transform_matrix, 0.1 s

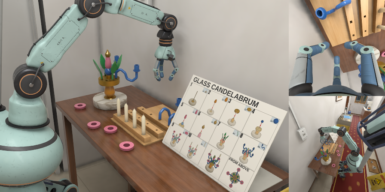R 513 -198 188, -4 1 -100, -47 88 3, 46, tips 0 -31 147, 26 15 146, -27 16 146. Base. Camera -538 -1146 669, 65 66 -38, 71 -70 -1
matrix: -0.880 -0.473 -0.043 0.513 -0.474 0.881 0.009 -0.198 0.034 0.028 -0.999 0.188; gripper: 0.046; thumb: 0.000 -0.031 0.147; index: 0.026 0.015 0.146; middle: -0.027 0.016 0.146
base: 0.000 0.000 0.000

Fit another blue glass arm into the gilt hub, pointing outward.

matrix: -0.880 -0.473 -0.040 0.511 -0.473 0.881 0.003 -0.247 0.034 0.022 -0.999 0.166; thumb: 0.000 -0.030 0.147; middle: -0.027 0.015 0.146
